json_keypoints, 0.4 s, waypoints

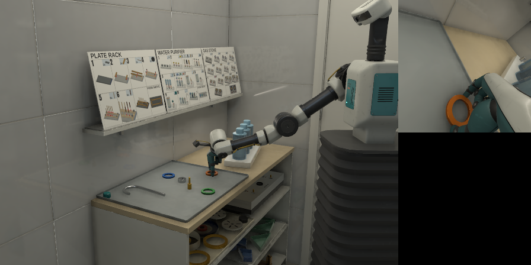R 596 -335 19, 0 -1 -100, 13 -99 1, 38, tips 15 9 125, 15 80 125, 6 44 68, -10 41 60, -21 40 54. Base. Camera 627 1468 654, 2 -97 -24, -100 -2 0
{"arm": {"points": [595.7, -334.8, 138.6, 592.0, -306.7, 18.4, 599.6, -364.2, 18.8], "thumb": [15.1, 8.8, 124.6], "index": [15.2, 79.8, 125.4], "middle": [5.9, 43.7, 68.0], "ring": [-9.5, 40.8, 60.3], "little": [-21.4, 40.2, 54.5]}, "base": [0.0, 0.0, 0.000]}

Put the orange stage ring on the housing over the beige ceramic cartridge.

{"arm": {"points": [587.1, -372.4, 187.0, 584.9, -352.1, 66.8, 590.5, -395.0, 67.2], "thumb": [14.6, 14.0, 124.6], "index": [15.1, 74.5, 125.6], "middle": [5.9, 43.6, 65.9], "ring": [-10.5, 41.2, 58.7], "little": [-21.2, 40.4, 54.2]}, "base": [0.0, -0.2, 0.001]}
